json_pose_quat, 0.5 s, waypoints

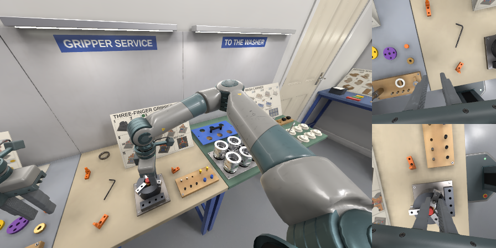R 466 -36 96, 1 -1 -100, -97 25 -1, 20. L 459 295 160, 1 0 -100, -5 -100 0, 34. Base. Camera 136 -35 588, 75 -34 -57, -41 -91 0
{"right": {"position": [0.466, -0.036, 0.096], "rotation": [0.001, -0.610, 0.792, -0.004], "gripper": 0.020}, "left": {"position": [0.459, 0.295, 0.160], "rotation": [0.001, 1.000, -0.027, 0.003], "gripper": 0.034}, "base": [0.000, 0.000, 0.000]}

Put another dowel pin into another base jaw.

{"right": {"position": [0.462, -0.083, 0.108], "rotation": [0.003, -0.646, 0.764, -0.003]}}
